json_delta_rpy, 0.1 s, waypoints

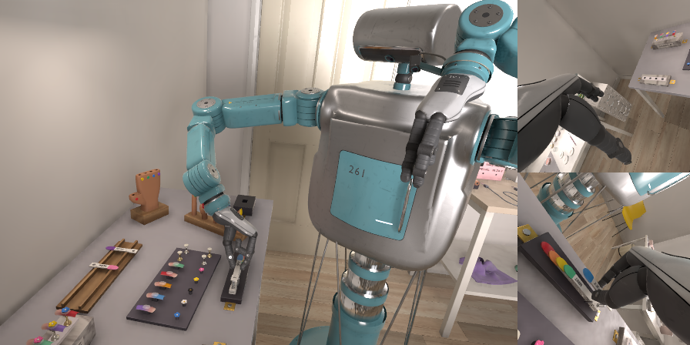R 412 -189 60, 29 18 -94, -55 84 0, 0, tips 15 37 124, 16 59 125, 7 45 63. L 385 139 393, 0 0 -100, -100 0 0, 96, tips 15 12 123, 21 -106 124, 4 -106 125. Base. Camera 900 227 532, -74 -57 -35, -63 77 7

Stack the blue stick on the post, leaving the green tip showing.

{"right": {"position": {"x": -0.2, "y": -2.2, "z": -3.9}, "rotation": {"roll": 0.2, "pitch": 0.2, "yaw": -0.7}, "thumb": {"thumb_x": 0.8, "thumb_y": 8.0, "thumb_z": -2.3}, "index": {"index_x": 1.1, "index_y": -7.2, "index_z": -2.3}, "middle": {"middle_x": 0.0, "middle_y": 0.0, "middle_z": -0.2}}, "left": {"position": {"x": -0.9, "y": 0.4, "z": 0.4}, "rotation": {"roll": 0.0, "pitch": -0.1, "yaw": 0.0}}, "base": {"forward": -0.2, "left": -0.1, "turn_left": 0.0}}
